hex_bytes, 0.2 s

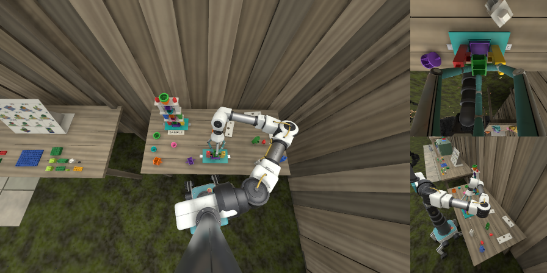R 73 947 240, -1 91 -41, 86 -20 -47, 26, tips 0 -23 199, 22 13 199, -8 5 195. Base. Camera 1081, 0 93 36, 100 0 0

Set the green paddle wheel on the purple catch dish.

8187F9838800800800F048008008007FE7F77F37F7812800800800800
